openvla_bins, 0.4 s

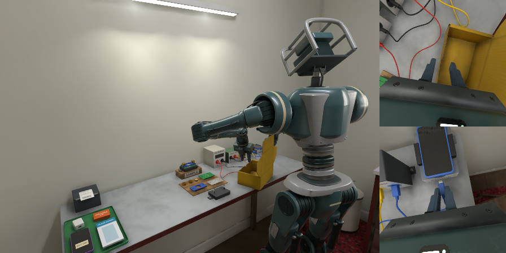R 604 183 1683, -23 75 62, 83 -18 52, 12. L 348 203 1303, 27 83 49, 78 11 -62, 35. Base. Camera 629, -4 -97 -23

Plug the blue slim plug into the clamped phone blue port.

127 128 130 128 128 128 0 128 129 128 128 128 128 80 128 128 128
